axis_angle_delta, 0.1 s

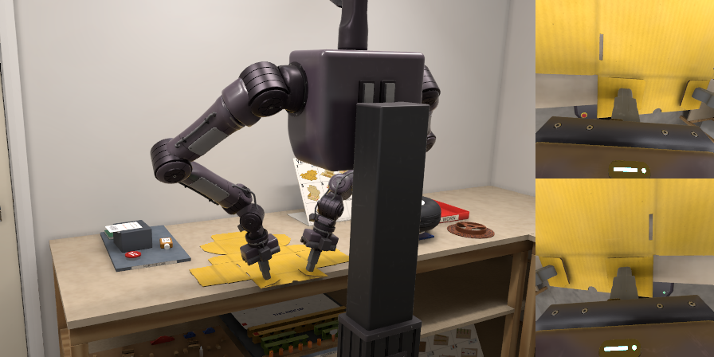R 347 -87 21, 9 28 -96, -1 -96 -28, 0. L 349 70 21, 9 -28 -96, -1 -96 28, 0. Base. Camera -1006 746 664, 87 -44 -22, -44 -90 1

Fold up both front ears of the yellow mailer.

right position: 0.3 -0.4 1.2; rotation: -0.99 0.14 0.00 1.5; gripper: 0.0
left position: 0.4 0.4 1.2; rotation: 1.00 -0.03 0.00 1.5
base: 0.0 0.0 0.0
